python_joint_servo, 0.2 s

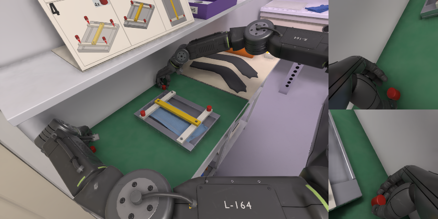R joints 93 13 -123 45 122 -33 -9, 716 -91 17, 0 0 -100, 85 52 0, 16, tips 13 23 105, 18 52 105, 3 51 106, -11 48 102, -24 50 92. L joints 82 43 -86 45 110 -54 -40, 679 360 37, -1 0 -100, -84 54 1, 36, tips 13 -15 104, 18 -63 106, 3 -64 106, -11 -64 102, -23 -65 91. Torso joints 622. Base. Camera 234 429 522, 50 -53 -69, -76 -65 -6
right.servo_j([1.624, 0.221, -2.146, 0.778, 2.128, -0.580, -0.154])
right.gripper.move(0.016)
right.move_thumb(0.013, 0.023, 0.105)
right.move_index(0.018, 0.052, 0.105)
right.move_middle(0.003, 0.051, 0.106)
right.move_ring(-0.011, 0.048, 0.102)
right.move_little(-0.024, 0.050, 0.092)
left.servo_j([1.424, 0.755, -1.507, 0.779, 1.919, -0.939, -0.700])
left.gripper.move(0.036)
left.move_thumb(0.013, -0.015, 0.104)
left.move_index(0.018, -0.063, 0.106)
left.move_middle(0.003, -0.064, 0.106)
left.move_ring(-0.011, -0.064, 0.102)
left.move_little(-0.023, -0.065, 0.091)
torso.move(0.622)
base.move(0.000, 0.000, 0.000)

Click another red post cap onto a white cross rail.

right.servo_j([1.627, 0.238, -2.117, 0.810, 2.069, -0.587, -0.113])
right.gripper.move(0.000)
right.move_thumb(0.013, 0.033, 0.102)
right.move_index(0.018, 0.049, 0.104)
right.move_middle(0.004, 0.047, 0.104)
right.move_ring(-0.011, 0.046, 0.102)
right.move_little(-0.024, 0.047, 0.092)
left.servo_j([1.417, 0.755, -1.491, 0.779, 1.906, -0.943, -0.698])
left.move_thumb(0.012, -0.014, 0.105)
base.move(0.000, 0.000, -0.001)
